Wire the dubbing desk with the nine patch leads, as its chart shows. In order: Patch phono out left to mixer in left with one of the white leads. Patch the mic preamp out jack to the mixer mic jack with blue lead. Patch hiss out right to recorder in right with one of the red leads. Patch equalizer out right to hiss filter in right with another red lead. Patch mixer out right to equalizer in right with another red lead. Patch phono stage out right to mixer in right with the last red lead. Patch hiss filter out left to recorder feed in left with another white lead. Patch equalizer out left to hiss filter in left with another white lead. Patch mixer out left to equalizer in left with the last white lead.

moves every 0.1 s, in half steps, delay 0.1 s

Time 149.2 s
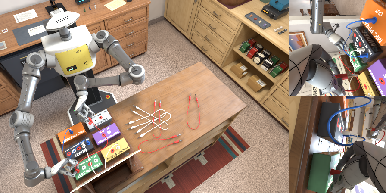C557 R409804319581554477531494595002t518538621i519564624m507548568r489547560e326769380 L425769384562559449564500577002t517463622i519438624m507452569r489454561e495748451

R505492495i500500499 L506502498
R503490497t500498500i500502500 L512504497
R493474498t499494500i499505499m500499503r500499503e457488501 L526508489
R481452497498500501500t499493501i499506500m500499507r500499506e442478500 L542516479500502500500
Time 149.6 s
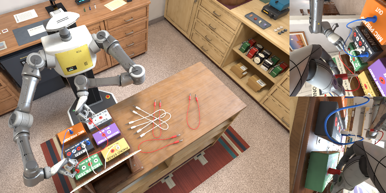C557 R409800319581554477531494595006t517535621i518567623m507548569r489546561e324768380 L427769383562559449564500577002t517463622i519438624m507452569r489454561e496748452

R466432490t499495501i499503501m500498508r500499506e440468499 L560532470500504500500
R456420482498500501500t500499501i500501501m500500507r500499506e448460497 L568552466500506500500
R449418472499498502500m500500505r500498505e466450494 L559578472i501507496
R445424465499496504500e483440492 L539592482t500496499
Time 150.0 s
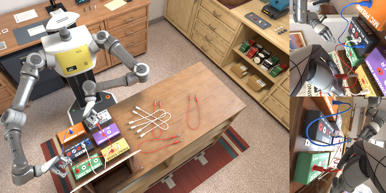C557 R400784317581554476531496595011t516531622i518571624m507547578r489544569e318760378 L439778377561559447566500575002t517463622i519438624m507452569r489454561e504754460

R451442463500494506500r500499502 L518584491t500494499
R461460469498492507500 L507560496498502501500t500495499i501505498
R476476479498494509500 L502534499
R486484485498496509500
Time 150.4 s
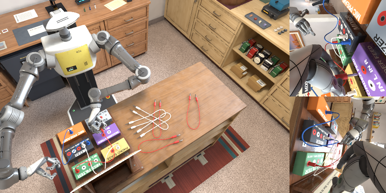C557 R390774312579557479526498596011t516531622i518571624m507547580r489543571e323749377 L441791376561558446566500575003t517464623i519439623m507452569r489454561e504763462

R493492489
R500500492499498502500
hold
R504504493
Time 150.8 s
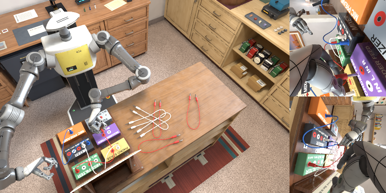C557 R389773312578559480525500597011t516531622i518571624m507547580r489543571e324747376 L441791376561558446566500575003t517464623i519439623m507452569r489454561e504763462

hold
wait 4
R502502493
hold
hold
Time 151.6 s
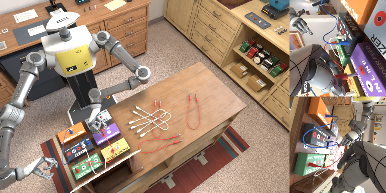C557 R389773312578559480525500597011t516531622i518571624m507547580r489543571e324747376 L441791376561558446566500575003t517464623i519439623m507452569r489454561e504763463

hold
L499512498494500508500
L498518501487500514500e506528517
L500520500490500511500t501494498
L502518499495500505500t501495498
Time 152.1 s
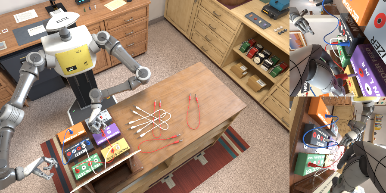C557 R389773312578559480525500597011t516531622i518571624m507547580r489543571e324747376 L440793376557559443566508575003t517464623i519439623m507452569r489454561e505767465

L501518498
L501518498
L502518499
L502518499
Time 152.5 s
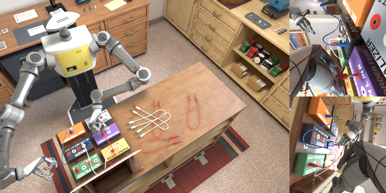C557 R389773312578559480525500597011t516531622i518571624m507547580r489543571e324747376 L440795376557559442566509574003t517464622i519439623m507452569r489454561e505769465

L502514499
hold
hold
hold
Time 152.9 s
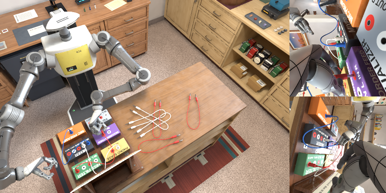C557 R389773312578559480525500597011t516531622i518571624m507547580r489543571e324747376 L440797376557559442566509574002t517463622i519438623m507452569r489454561e505770466

L503506497t501491497i501508496m500500501r500501501
L504508499t502485495i503514493
L504516499t502479492i504519489
L504522499t503476489i504522486m500500499r500499499
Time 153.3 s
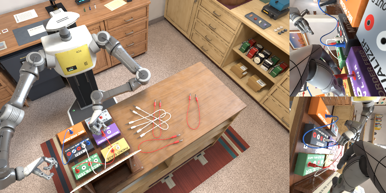C557 R389773312578559480525500597011t516531622i518571624m507547580r489543571e324747376 L440797376557559442566510574001t518462622i521439623m507452570r489455562e505771466

L503528497t503473487i504525483
L503528497t504470484i506527481m500500498r500499498
L501530498t505466481i507529478
R504504491 L501536498t505465480i507530477
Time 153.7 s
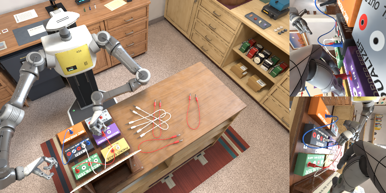C557 R389773312578559480525500597011t516531622i518571624m507547580r489543571e324747376 L440800376557558442566510574000t518462622i519440622m507452568r489453561e504773466

L503540497t504465481
L503534497t504465481
L501530498t504465481
L501530498t504465481
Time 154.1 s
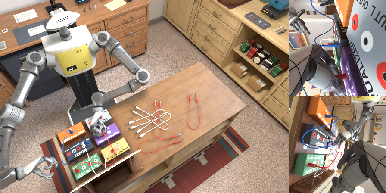C557 R389772313578559480525500597011t516531622i518571624m507547580r489543571e324747376 L440803376557558442566510574000t518462622i519440622m507452568r489453560e504775467

Lt504465481
Lt504465481
Lt503473487i505524484
L503522497t501490497i502509496
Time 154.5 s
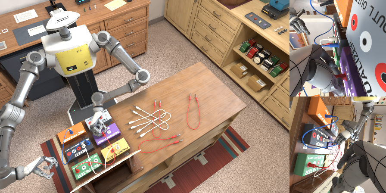C557 R389773313578559480525500597011t516531622i518571624m507547580r489543571e325747376 L440803376557558442566510574000t518462622i519440622m507452568r489453560e504775467

L503516497t500501500i500499500
R509502494502506506500 L503504497
R514500498504514514500 L504496499t500501500e503486497
R518498508507522519500 L504492499i500499500
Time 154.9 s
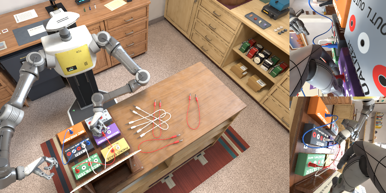C557 R390773312574563477530500595011t516531622i518571624m507547580r489543571e321748377 L440804376556559442566509574004t517465622i519439622m507452568r489453560e504775467

R524498512508524523500 L504492499t500502500i500497500
R526500514510526522500 L501484504t499506500i498491501m500501504r500501503
R530498513510528522500 L496474509t499506500i498491501m500501506r500501506
R531500515512528522500 L494462516t500503500i499495501m500500506r500501506
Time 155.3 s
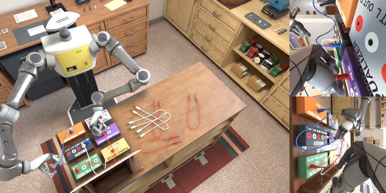C557 R394773315558575469547500588011t516531622i518571624m507547580r489543571e315748378 L439800377556559442566510574012t516470622i518431623m507453571r489454563e505772466

R531500515514526521500e476480504 L495454520501500498500t500499500i500499500m500500507r500501506
R531498515516526521500e484474502 L497452521m500500506r500502505
R533498514516528521500 L499454521t500499500
R535500516516528521500 L504456522r500501502
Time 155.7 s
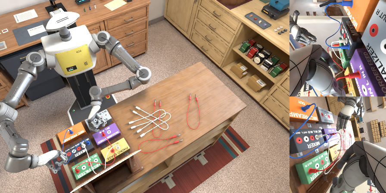C557 R399772319539586468563500577011t516531622i518571624m507547580r489543571e315744377 L438789382557559442566508574012t516469622i518430623m507453579r489456570e506766465

R535500516517526518500 L505456519502500499500m499500501
R535500516519526518500 L507460519e510458499
R535500514519528518500 L508462516501502498500m500500501
R535498516519528516500 L510464514501504498500
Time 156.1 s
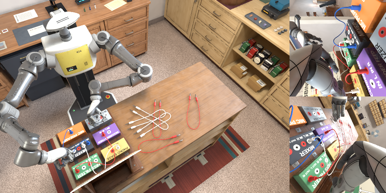C557 R405772323522594474577500564011t516531622i518571624m507547580r489543571e321741377 L439780386557558442567507574012t516469622i518429623m507453580r489457571e508759466

R536500518520526515500 L509466512502506499500
R535498516522526513500 L513468509502506499500
R535500516522526513500 L512470507500506500500
R535500514521526511500 L516474504499506498500
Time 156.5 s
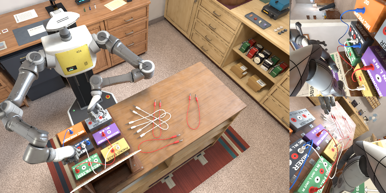C557 R411772328508599486588500548011t516531622i518571624m507547580r489543571e327738376 L441773388555558440570506571012t516469622i518429623m507453580r489457571e512753469

R535502514523528510500 L515476502501506498500
R535502514523528510500 L516478500502508499500
R535500514523526510500 L515480496500508500500
R533502514525526508500 L517482494500506500500
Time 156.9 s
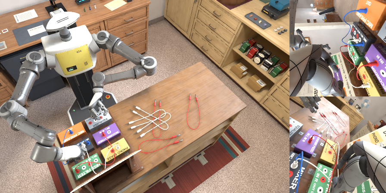C557 R417771332499600502595500530011t516531622i518571624m507547580r489543571e334737376 L443767389553558438574505567012t516469622i518429623m507453580r489457571e515749473

R535500514524528506500e502484501 L518484489500506500500
R532500512524528504500 L519486487501508498500
R530500513526526504500 L519490485501508498500
R530502513527526501500 L518492483501508498500
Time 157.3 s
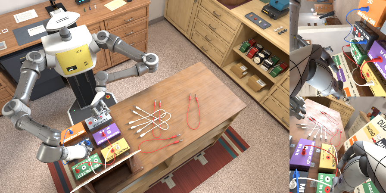C557 R423771336497598520599500511011t516531622i518571624m507547580r489543571e339735376 L447764387550558436577504564012t516469622i518429623m507453580r489457571e517745476

R532502512525528500500 L520492480500508500500
R530502511525528500500 L519492479500508500500
R528502511527526499500 L521494476500508500500
R528502511526526497500 L520498474499508498500
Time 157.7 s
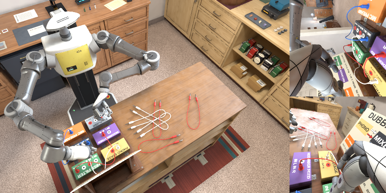C557 R429770341503592538600500492011t516531622i518571624m507547580r489543571e340737376 L450762382547558433581503559012t516469622i518429623m507453580r489457571e519743479

R528504511526528495500 L522500472499508498500
R525504510525528493500 L521500470499508498500
R523502509525528493500 L521500468500508500500
R521502509525526493500 L521500468500508500500e504478509
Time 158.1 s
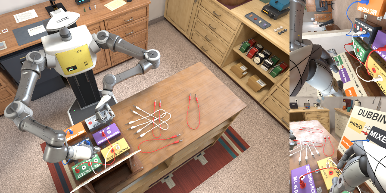C557 R435770344515584552596500472011t516531622i518571624m507547580r489543571e338740376 L454761377544557430584502554012t516469622i518429623m507453580r489457571e520742480

R518504508523526492500e456506499 L521502468499508498500e506478507
R514504505518522491500e454498499 L521502468501508498500e503482503
R509502502513516493500e458498498 L517502469501508498500
R506506498507508496500 L516502473500508500500
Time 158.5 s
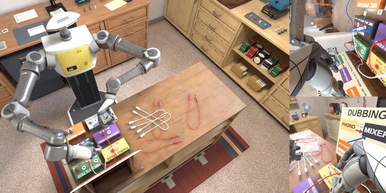C557 R438769346528575560591500458011t516531622i518571624m507547580r489543571e333741376 L458760370541557428587501550012t516469622i518429623m507453580r489457571e520739480

L516500475500508500500
L514498484499506498500
R503502497 L508496492
L505498495500502500500
